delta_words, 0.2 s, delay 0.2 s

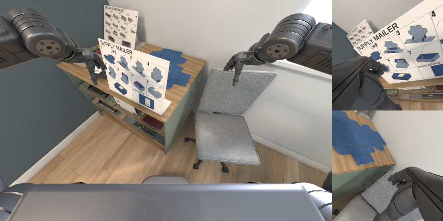R 263 287 380, 0 100 0, 0 0 100, 81, tips 13 -10 103, 18 89 104, 3 90 105, -11 90 102, -24 88 86. L -265 277 373, 0 100 0, 0 0 -100, 81, tips 13 10 103, 18 -89 104, 3 -90 105, -11 -90 102, -24 -88 86. Base. Head 0 54. Camera 1339, 0 81 58, 100 0 0

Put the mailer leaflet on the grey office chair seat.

R left 1 L left 1 tipaway 0 B521592423 E500499
